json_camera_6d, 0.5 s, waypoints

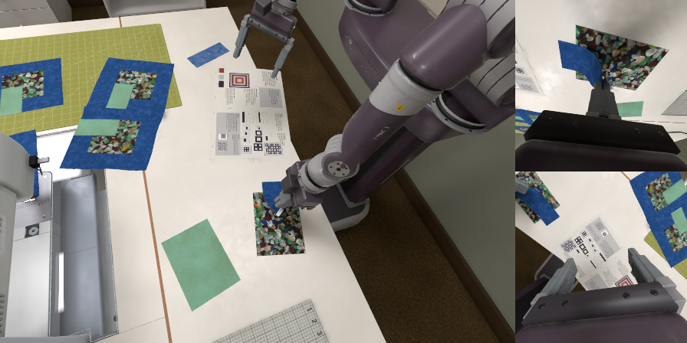R -3 -272 645, -38 67 64, -89 -45 -5, 94. L 60 76 648, -42 46 78, 11 88 -46, 2. Camera 676, 9 -48 -87
{"right": {"position": [-0.003, -0.272, 0.645], "rotation": [-0.256, 0.586, -0.769, -0.889, -0.454, -0.051], "gripper": 0.094}, "left": {"position": [0.060, 0.076, 0.648], "rotation": [0.901, 0.110, 0.420, 0.109, 0.879, -0.465], "gripper": 0.002}}

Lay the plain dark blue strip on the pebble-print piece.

{"right": {"position": [-0.003, -0.271, 0.645], "rotation": [-0.256, 0.587, -0.768, -0.889, -0.454, -0.051], "gripper": 0.094}, "left": {"position": [0.063, 0.159, 0.645], "rotation": [0.899, 0.112, 0.422, 0.114, 0.874, -0.472], "gripper": 0.005}}
